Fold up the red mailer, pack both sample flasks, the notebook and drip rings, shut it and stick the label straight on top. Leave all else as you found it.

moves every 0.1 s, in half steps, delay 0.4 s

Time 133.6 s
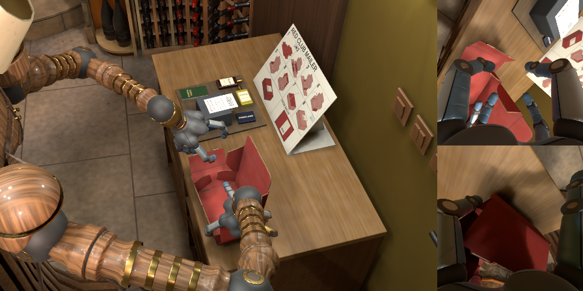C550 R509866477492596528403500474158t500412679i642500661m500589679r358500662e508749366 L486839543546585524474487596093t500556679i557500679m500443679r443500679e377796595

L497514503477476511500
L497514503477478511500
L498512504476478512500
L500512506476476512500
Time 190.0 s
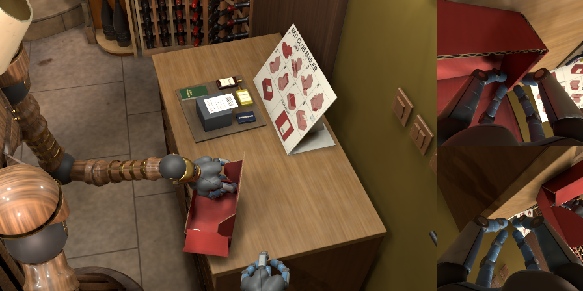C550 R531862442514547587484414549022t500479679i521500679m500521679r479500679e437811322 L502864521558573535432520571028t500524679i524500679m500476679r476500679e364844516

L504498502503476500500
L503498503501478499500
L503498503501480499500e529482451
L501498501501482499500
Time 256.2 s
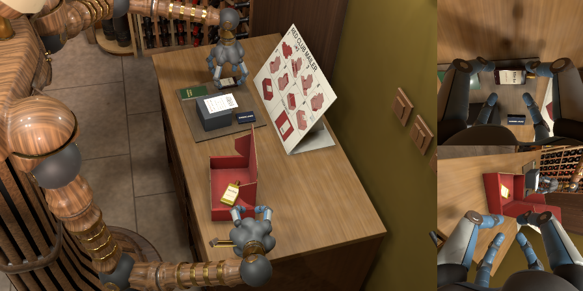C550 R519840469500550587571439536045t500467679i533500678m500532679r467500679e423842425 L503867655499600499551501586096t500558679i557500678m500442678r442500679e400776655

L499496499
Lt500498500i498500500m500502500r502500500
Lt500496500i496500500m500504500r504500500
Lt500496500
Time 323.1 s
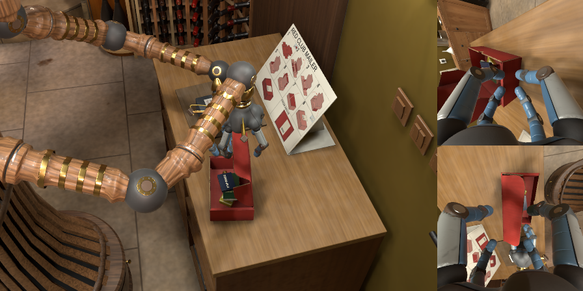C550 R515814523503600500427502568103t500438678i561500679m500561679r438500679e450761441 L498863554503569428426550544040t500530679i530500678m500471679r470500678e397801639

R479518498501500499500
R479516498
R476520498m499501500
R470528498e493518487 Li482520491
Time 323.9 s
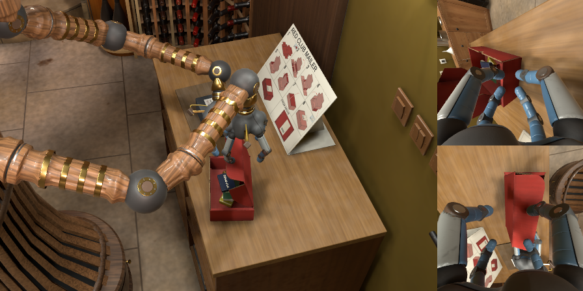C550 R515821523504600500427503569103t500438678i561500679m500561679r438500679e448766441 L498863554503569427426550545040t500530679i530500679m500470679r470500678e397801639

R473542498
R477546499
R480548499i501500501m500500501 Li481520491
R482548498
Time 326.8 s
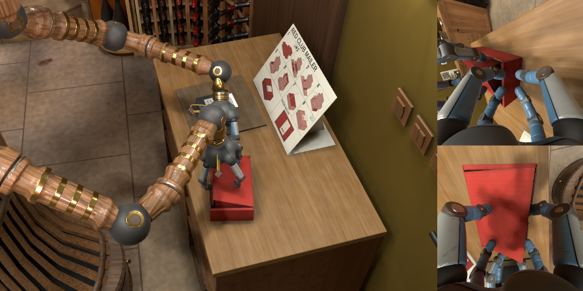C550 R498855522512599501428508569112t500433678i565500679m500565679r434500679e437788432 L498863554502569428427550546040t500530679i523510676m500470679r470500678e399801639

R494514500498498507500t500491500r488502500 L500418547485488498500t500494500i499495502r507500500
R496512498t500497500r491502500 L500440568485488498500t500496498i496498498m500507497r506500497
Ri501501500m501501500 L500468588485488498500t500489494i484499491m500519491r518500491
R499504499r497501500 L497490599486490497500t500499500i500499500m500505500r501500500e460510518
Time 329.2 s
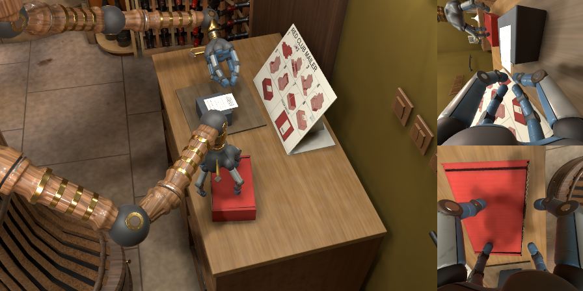C550 R496860522506600501427504569139t500420679i579500679m500579679r422500678e436790432 L504855634529542414423564505021t500520679i520500679m500480678r480500679e395792649

R500488497t500506500i494500500m500494500r506500501 L502498490501504501500
R500464497499500499500t500512500i489500500m500488500r512500501 L508500479500510500500
R497452494499500493500t500511500i488500500m500488500r512500500 L514500471500512500500
R490462493499500482500t500510500i488500500m500488500r511500500e501490477 L511500471503512500500
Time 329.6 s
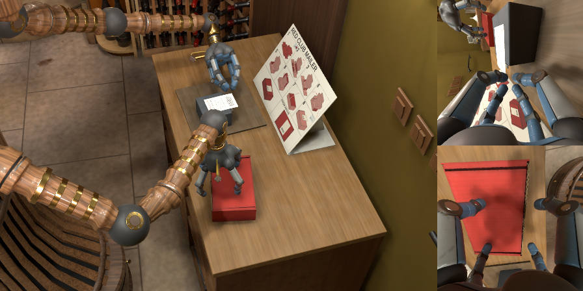C550 R496860522506600501427504569140t500420679i579500679m500579679r419500678e436790432 L505857633529542414424564505021t500520679i520500679m500480678r480500679e396793648

R488472492501500472500t500511500i488500500m500488500r512500500 L505496470501510499500e584456435
R485476492501500469500t500511500i488500500m500488500r512500500 L500494473e545480461
R483478494501500466500t500512500i488500500m500488500r512500500 L498494474e497508497
R483478494500500465500t500512500i488500500m500488500r513500500 L494496476501500501500e476520512
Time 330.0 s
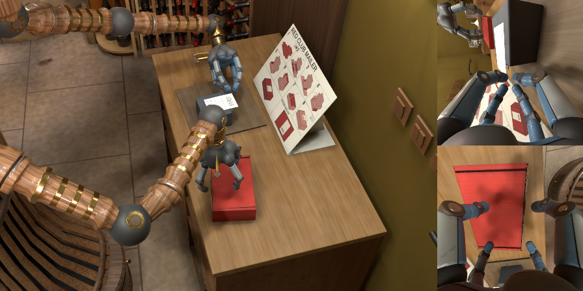C550 R496854522509600500427506569120t500430679i571500679m500570679r428500679e437788431 L507858630524542412424564510021t500520679i520500679m500480678r480500679e406788643

R483478494500500465500t500512500i488500500m500488500r513500500 L495494480e481516509
R485480492501500466500t500512500i488500500m500488500r513500500 L495494486e496508498
R486484491501500469500t500512500i488500500m500488500r513500500 Le507500493
R492488494501500480500t500512500i488500500m500488500r513500500
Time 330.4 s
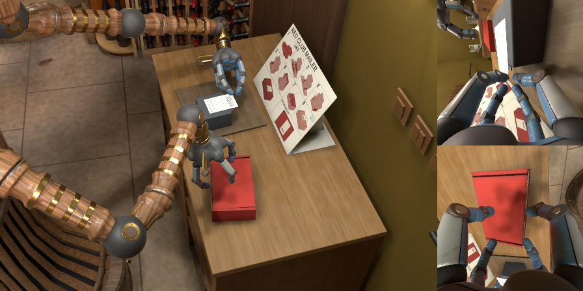C550 R494848520532595501431522569093t500443679i557500679m500556679r441500679e434789422 L509859625520542411425564513021t500520679i520500679m500480678r480500679e414785637

Rt500512500i488500500m500488500r513500500
Rt500503499i495500498m500495498r506500498
Rt500508497i488500495m500488495r513500495 Lt500497500i496500499m500502500r503500500
Rt500502500i497500500m500497500r504500500 Lt500495500i494500499m500504500r504500500
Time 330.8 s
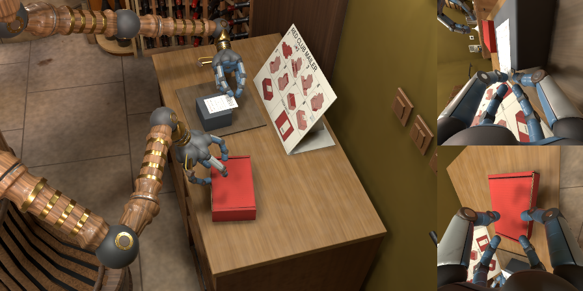C550 R492843519555583502439539569064t500459679i543500679m500542679r456500679e430791416 L509858623520542412424564514021t500520679i520500679m500480678r480500679e410788639

Rt500504499i495500499m500496499r505500499 Li495500500r505500500
Rt500506498i492500497m500493497r508500497 Lt500495500i500501500m500504500r505500500
Rt500499501i502500501m500502501r499500501 Lt500495500i501500500m500504500r505500500
Rt500502500i498500500m500497500r503500499 Lt500495500m500504500r505500500
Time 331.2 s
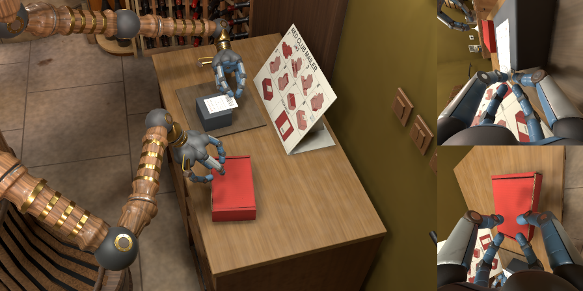C550 R492843519558582502440541569043t500468678i531500677m500531677r469500678e430791416 L509858623520542412424564514020t500519679i519500679m500480678r481500679e409788639

Rt500496502i505500503m500505503r494500503 Lt500495500m500505500r505500500
Ri503500502m500503502 Lt500495500m500505500r506500500
Lt500495499m499505500r507501499
Lm499506500
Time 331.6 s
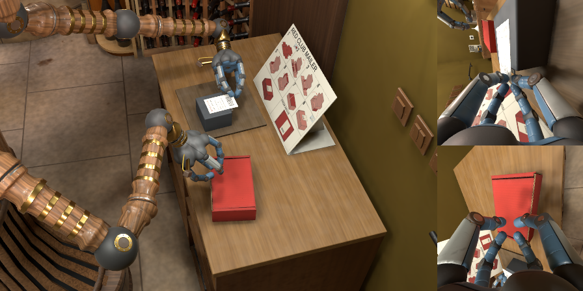C550 R492843519558582502440541569030t500474677i524500675m500524675r476500676e430791416 L509858623520542412424564514009t500513679i517499679m500485679r486500679e409788639

Lt500495497i496501498m499505497r508501496
Lt500490494i489501494m499511492r514501491
Lm499511492
Lt500492496i492501496m498508495r512501493
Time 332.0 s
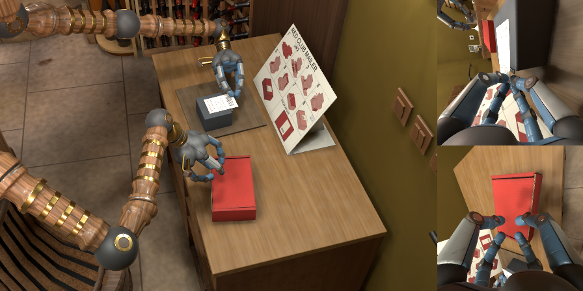C550 R492843519558582501440541569038t500471678i529500678m500529678r471500678e430791416 L509858623520542412424564514003t500510680i517499679m501488680r488499681e409788639

Lt500491495i490501495m498509494r514501492
Lt500490494i489501494m498511493r516501491
Lt500489494i487501493m498513493r517501490
Lt500488493i485501492m498515492r519502489
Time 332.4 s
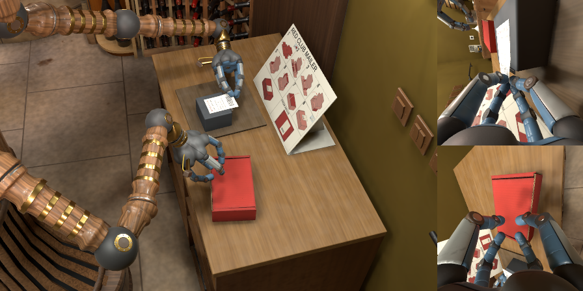C550 R492843519558582502440541569039t500471678i529500679m500529679r470500679e430791416 L509858622520542412424564514000t500509679i516499678m502490678r489499680e409788639

Lt500487492i484501491m498516490r521502487
R497498497 Li483501490m498517489r522502486
hold
Lt500487492
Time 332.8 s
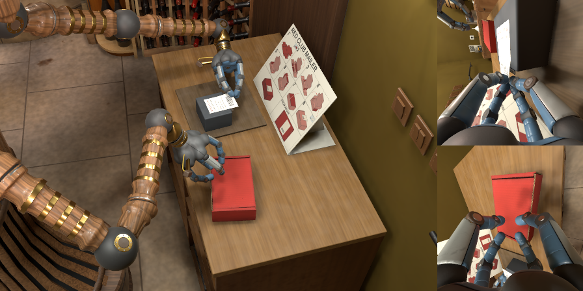C550 R492843519558582502440541569039t500471678i529500679m500529679r470500679e430791416 L509858622520542411424564513000t500508679i515499678m502490678r489498680e409788639

hold
hold
L496488496
L496478496
L493470496t500489494i487501493m498514492r519502489
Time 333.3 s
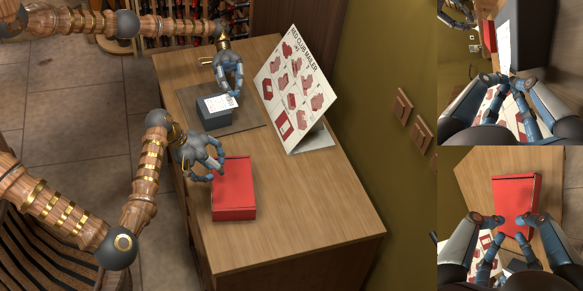C550 R491843519558582501440541569039t500471678i529500679m500529679r470500679e430791416 L509858622520542411424564513000t500508679i515499678m502491678r490498680e409788639

L490466495t500487492i485500491m498515490r521501487
L487464495t500489494i487500493m498514492r519501489
L486460494t500492496i492500496m498508495r514501492
L486460494t500491495i491500495m498510494r515501491
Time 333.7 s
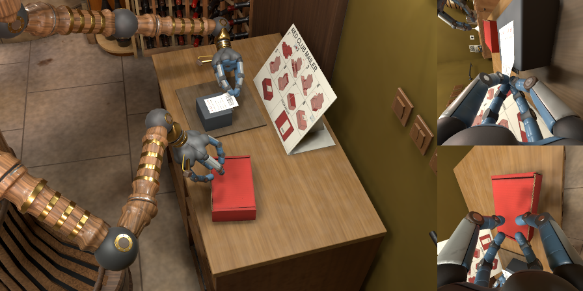C550 R492843519557582502440541569039t500471678i529500679m500529679r470500679e430791416 L509856622520542412424564514000t500508679i514500678m502491678r490499680e407789641

L486460494t500492496i492500496m498509495r514502492
L486460494t500494496i494500496m498507496r512502493e485496516
L486462494t500493496e488492517
L492476497i493500496m498508495r513502493
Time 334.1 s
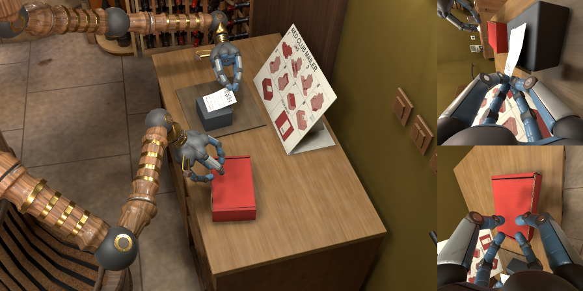C550 R491843519558582502440541569039t500471678i529500679m500529679r470500679e430791416 L507848622520543412424564514000t500508679i514500678m502491678r489498680e399792647

Li493500497m498508496
L497498497
hold
L497494494
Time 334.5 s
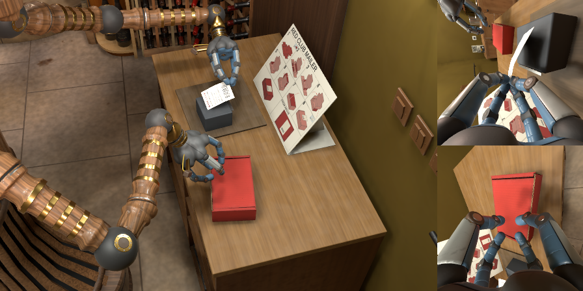C550 R491843519558582502440541569039t500471678i529500679m500529679r470500679e430791416 L505840621520543412424564514000t500508679i515500678m502491678r489498680e392792651

L501480477
L506468454500502500500
L511476427500506500500
L515490407500508500500e526506475
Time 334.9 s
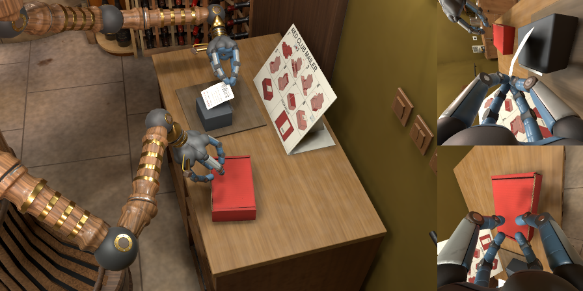C550 R492843519557582501440541569039t500471678i529500679m500529679r470500679e430791416 L505840621520542412424564514000t500508679i515500678m502491678r489499681e392792651

L516498397499510499500e529504473
L515498396499510499500i492500496
L513500397500508500500m498508495
L513500397500508500500i493500496
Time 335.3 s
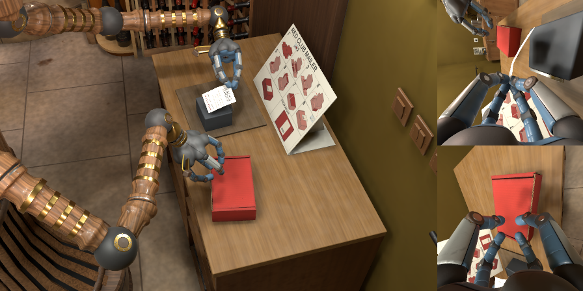C550 R491843519558582501440541569039t500471678i529500679m500529679r470500679e430791416 L507836609517542411425564516000t500508679i515500678m502491678r489499681e392794650

L513500397500510500500e542498460
L516498397500510500500m499507496e544492459
L516498397499508499500m499508496e544494456
L513500397499508499500e546494452
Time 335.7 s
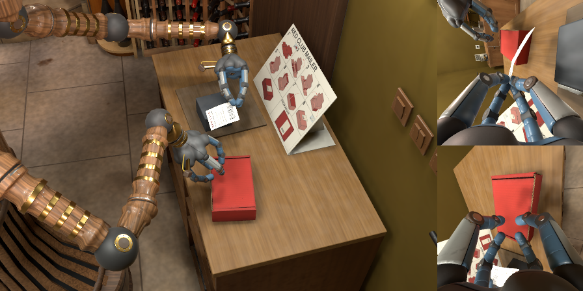C550 R492843519557582501440541569039t500471678i529500679m500529679r470500679e430791416 L511836586511542410426564521000t500508679i514500678m501491678r489499681e398796644

L513502400501508499500t500491495i491500495m498510494r515501491e546494449
L513502406501508499500t500492496i493500496m498508495r514501493e543494449
L506504421500506500500t500491495i491500495m498510494r515501491e536496456
L502506438t500492496i493500496m498508495r514502493
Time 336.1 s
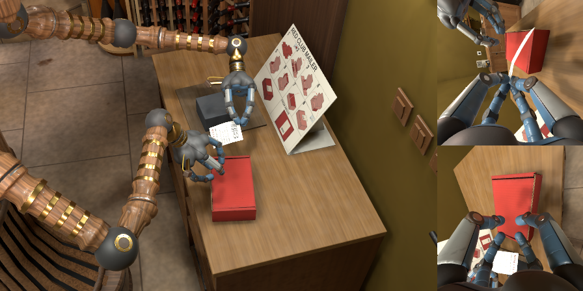C550 R492843519557582501440541569039t500471678i529500679m500529679r470500679e430791416 L514837563504542409428564526000t500508679i514500678m502491678r489499681e406795636

L502506446500502500500t500491495i491500495m498510494r515502491
L501508445t500493496i494500497m498508496r512502493
L501510445500502497500
L501510445500504497500
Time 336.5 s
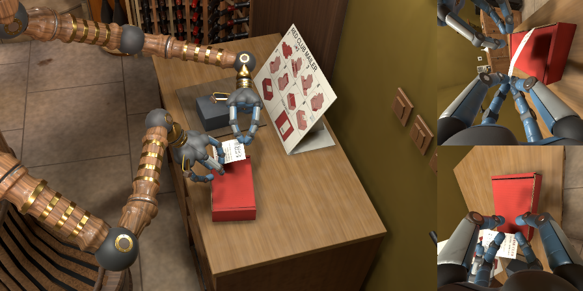C550 R492843519557582502440541569039t500471678i529500679m500529679r470500679e430791416 L517838544499542409429564531000t500508679i514500678m502491678r489498681e414795626

L501508445500504500500e525490463
L500506448
L500504470
L496500490
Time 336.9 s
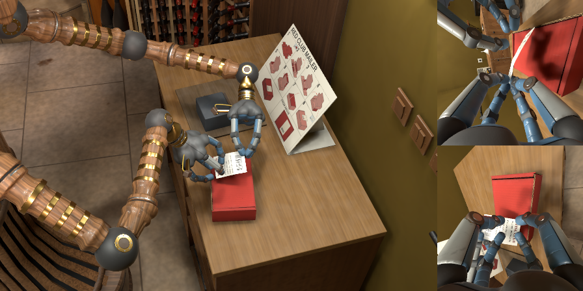C550 R491843519558582501440541569039t500471678i529500679m500529679r470500679e430791416 L518841532497542409431564532000t500508679i515500678m502491678r489498681e418796619

hold
hold
R497498500
hold
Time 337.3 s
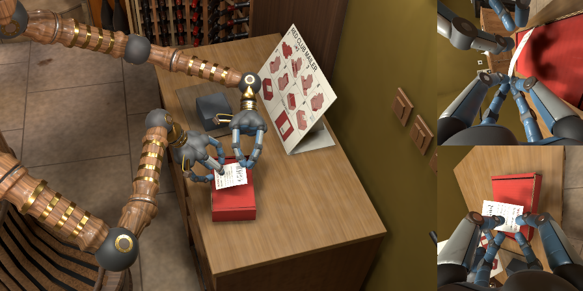C550 R492843519557582502440541569039t500471678i529500679m500529679r470500679e430791416 L518842524495542409431564533000t500508679i515500678m502491678r489498681e421795614

hold
L497498497
hold
L496498498
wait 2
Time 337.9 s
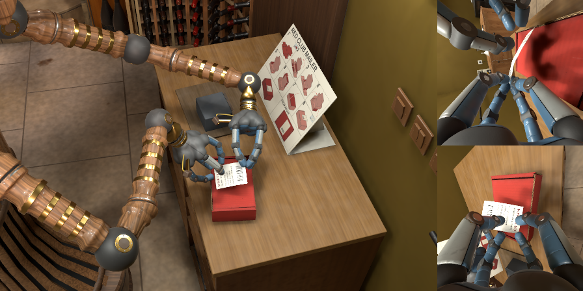C550 R491843519558582502440541569039t500471678i529500679m500529679r470500679e430791416 L518842524496542409431564533000t500508679i515500678m502491678r489498681e421795614

L496510498
L496520498
L496524501
L498520504
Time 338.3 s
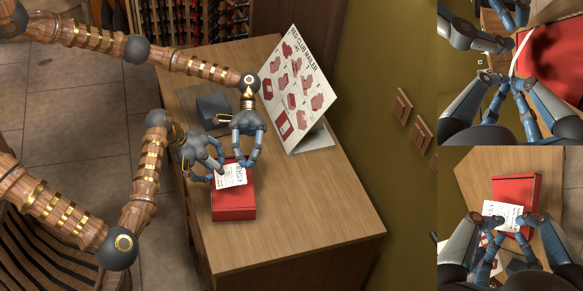C550 R491843519558582502440541569039t500471678i529500679m500529679r470500679e430791416 L518842524496542409431564533000t500508679i515500678m502491678r489498681e421795614

L500518506
L501518507
L503518509
L503518509
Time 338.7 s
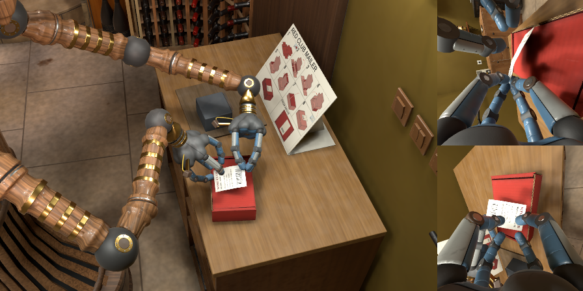C550 R491843519557582502440541569039t500471678i529500679m500529679r470500679e430791416 L518847524495542409431564533000t500508679i515500678m502491678r489498681e420797612

L501518507
L500518506
hold
L497500500
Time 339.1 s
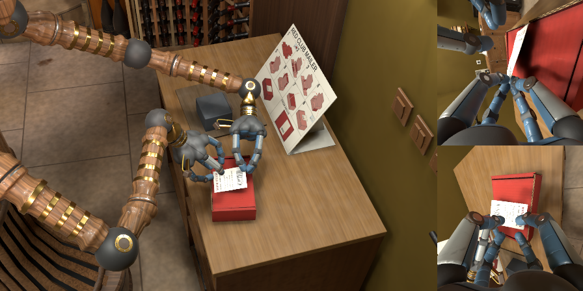C550 R491843519558582502440541569039t500471678i529500679m500529679r470500679e430791416 L519851526496542409431564533000t500508679i515500678m502491678r489498681e421797610

hold
hold
R513512499 L500498500
R527526497500498500500 L503498500500498500500
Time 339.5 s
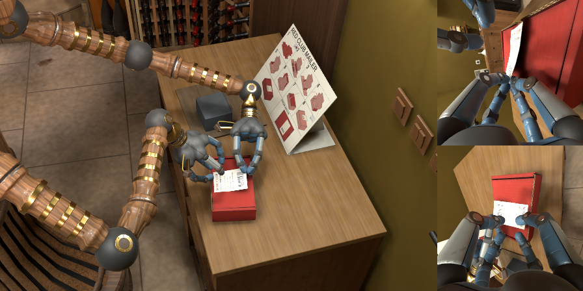C550 R491843519558582502440541569039t500471678i529500679m500529679r470500679e430791416 L519854527495542409431564533000t500508679i515500678m502491678r489498681e422797608

R533532497500496500500
R530530497 L499498499500498500500
R520526498
R510520499501498499500
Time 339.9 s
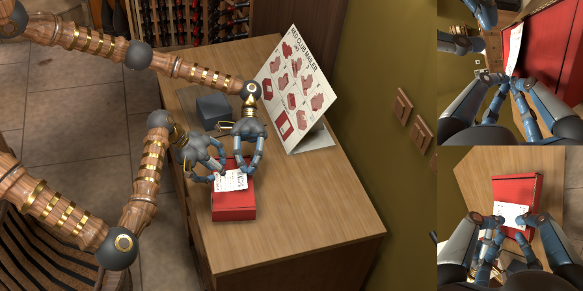C550 R494845519557582502440541569039t500471678i529500679m500529679r470500679e430791416 L520855527496542409431564533000t500508679i515500678m502491678r489498681e423796607

R503518497
R500518497
R500518500500500500500
R500516500
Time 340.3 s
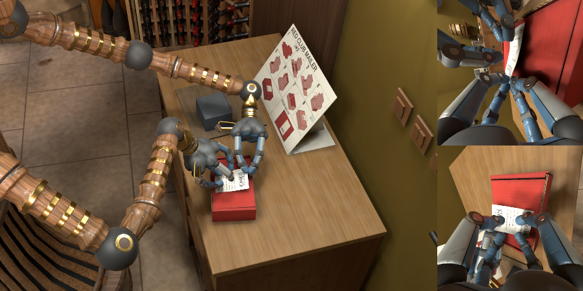C550 R500852519557582502439541568039t500471678i529500679m500529679r470500679e430792417 L520855527497542409430564532000t500508679i515500678m502491678r489498681e422797607

hold
hold
R497500500
hold
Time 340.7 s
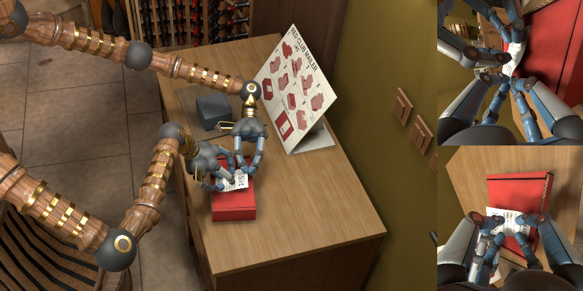C550 R500856518557582503438541568039t500471678i529500679m500529679r470500679e428794417 L520855527497542409430564532000t500508679i515500678m502491678r489498681e422797607

hold
hold
Lt500495497i494500497m498506496r511502494
Ri501501501m501502501 L497496500t500501498i498500499m498500498r504502496
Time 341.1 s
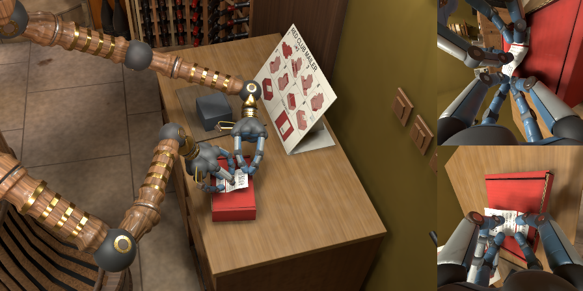C550 R500857518557582503439541568038t500471678i529499678m500529678r470500679e428794417 L520855527497542409430564532000t500508679i515500678m502491678r489498681e422797607

Lt500508500i502500500m498494500r496502498
Ri502501501 Lt500510501i503500501m499492501r494501499
Lt500507500
Ri502501501m501502501 Lt500505500m500496501
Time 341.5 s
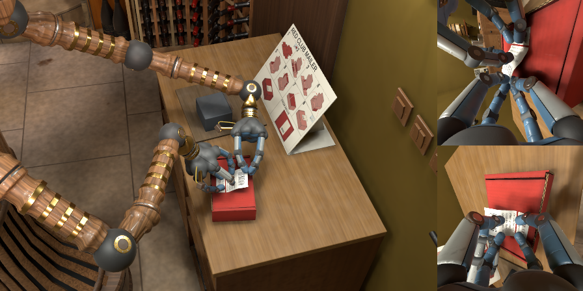C550 R500857518557582503439541568038t500471678i529499678m500529678r470500679e428794417 L520855527497542409430564532000t500508679i515500678m501490678r489499681e422797607

hold
Rt500499501m501502501 Lt500503500
R499500499500496500500 L497496506
R499500499500490500500i502501500 L501494516
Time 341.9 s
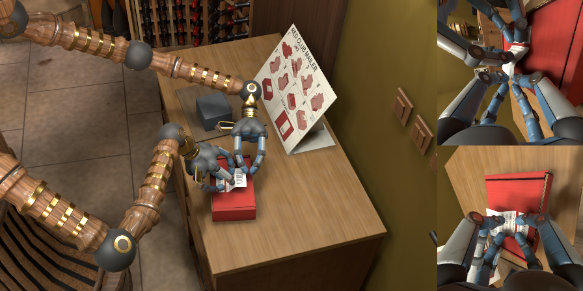C550 R500856518557582503439541568038t500471678i529500679m500529679r470500679e428794417 L520854527497542409430564532014t500517679i517500679m500483679r483500679e423797607

R500500500500490500500 L505494523
Rm501502500 L505494526
R499500499 L502490534e515478502
Ri502500501 L498480554t500499500
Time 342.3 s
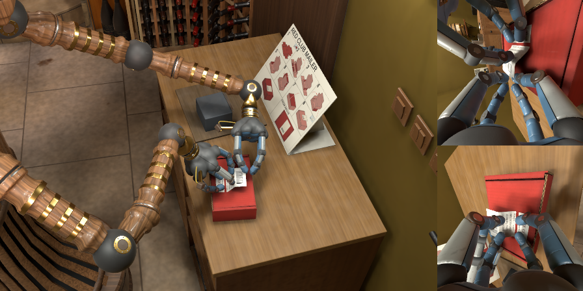C550 R500856519557582504437541566039t500470679i529500679m500529679r470500679e428794417 L521854528497542409430564532017t500519679i517500679m500482679r483500679e423797607

Rm501502501 L495474571t500498500
L493470578501500499500t500497500
Ri501500501 L489466579506496500500t500496499
Ri502500501 L479460577511490503500e461496575
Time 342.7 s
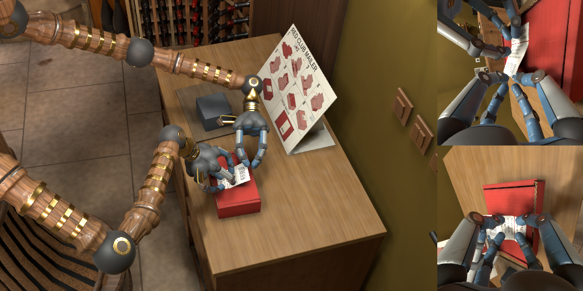C550 R500857519557582506435541564040t500470679i530501678m500530679r470500679e428793415 L522853534497542409430564532019t500521679i517500679m500482679r482500679e424794609

L471460571515486502500t500498499e446498586
L465458568520482501500
Ri503501501 L462456568521478502500t500499500
L461454569523478504500
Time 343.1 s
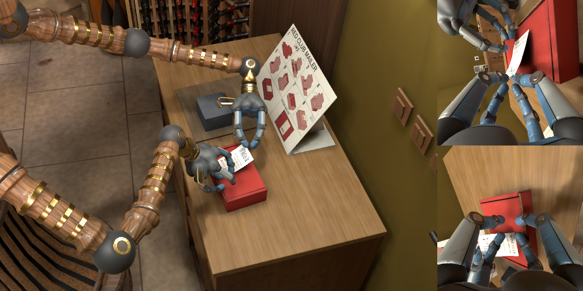C550 R500857519557582506435541564040t500470679i529500679m500530679r470500679e428793415 L521846552500545411429563532016t500518679i517500679m500482679r482500679e420793619

L465458560521480502500e451478565
L480476532t500501500
Rm501501501
L499500496500500503500
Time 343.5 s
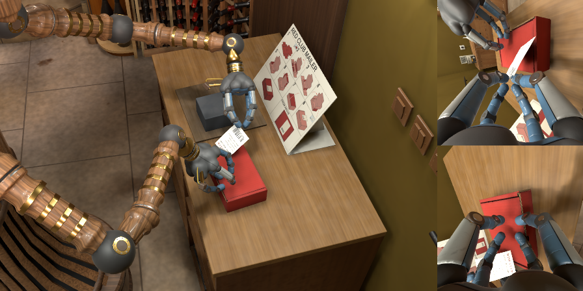C550 R500857519557582506435541564040t500470679i529500679m500530679r470500679e428793415 L514838568513558420423557529014t500516679i517500679m500482679r482500679e404794640

L499500496501500501500t500501500
hold
hold
hold
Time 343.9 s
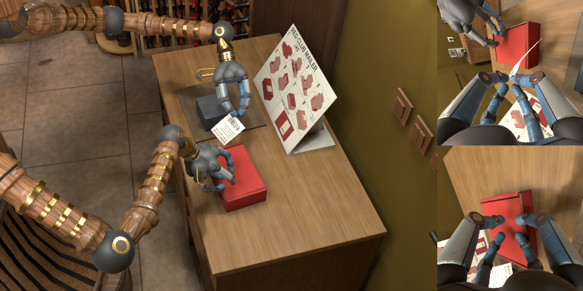C550 R500856519557582506435541564040t500470679i530500679m500530679r470500679e428793415 L511834574518564425421554528015t500517679i517500679m500482679r482500679e396791649

Ri502501500
hold
hold
hold
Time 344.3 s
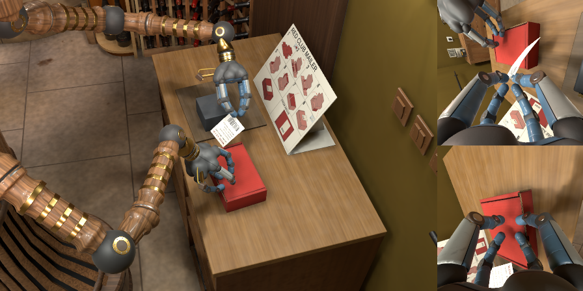C550 R500856519557582506435541564040t500470679i530500679m500530679r470500679e428793415 L511834574517564426421554528016t500518679i517500679m500482679r482500679e396791649

Rm500501501 Lt500500501
hold
R497486497 L499486496
R496464498500498500500m500502500 L502470490
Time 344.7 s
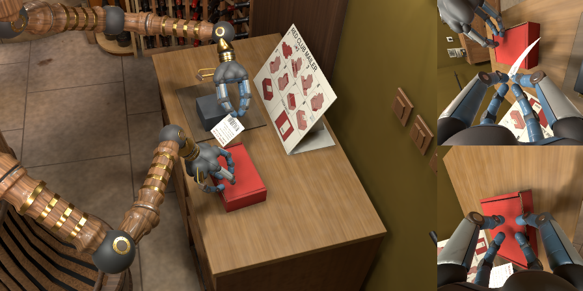C550 R500857519557582506435541564040t500470679i530500679m500530679r470500679e428793415 L511834574517564425421554528016t500518679i517500679m500482679r482500679e396791649

R479450503500490500500i500500501m500501499 L505468476494504500500
R456450511500480500500i499499500m500500499 L510480461490508501500t500500499
R444454516500472500500i498499500m500499500 L514492451486510502500
R441458519500468500500 L516498447483512502500e547500456
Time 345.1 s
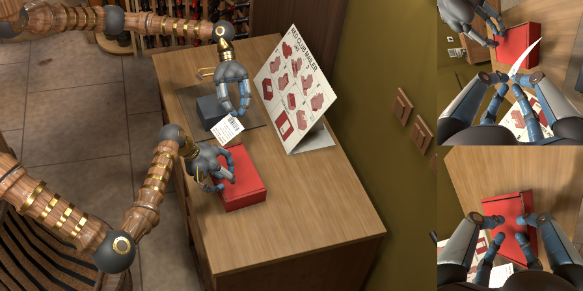C550 R500855519557582506435541564040t500470679i531501679m500530680r470500679e428793415 L511832574517564425421554528016t500518680i517500679m500482679r482500679e396791650

R456472514500476500500 L513502447483514502500
R479488506 L515500448483512502500
L516500447483512502500
R499498499 L516502447483512502500
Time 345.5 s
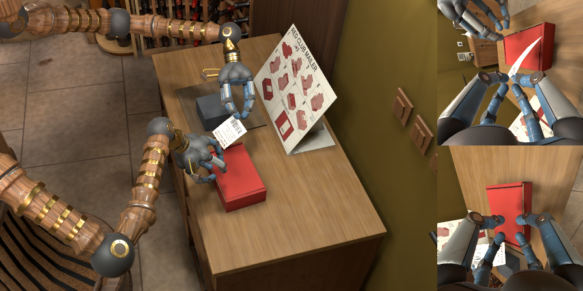C550 R491844522556582516425541552040t500470679i530500679m500530679r470500679e429788410 L514829565511558419422555528016t500518679i517500679m500482679r482500679e402790645

L516502447483512502500t500499500
L515500448483512502500
L510498461487508501500
L502498482
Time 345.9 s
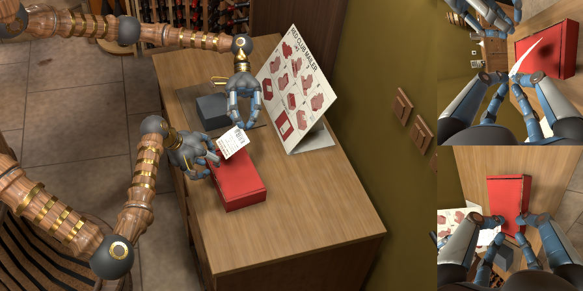C550 R486842524554582520421541546040t500470679i530500679m500530679r470500679e429786408 L517829554501547412424557529016t500518679i517500679m500482679r482500679e411791634

hold
hold
Lt500501500
hold
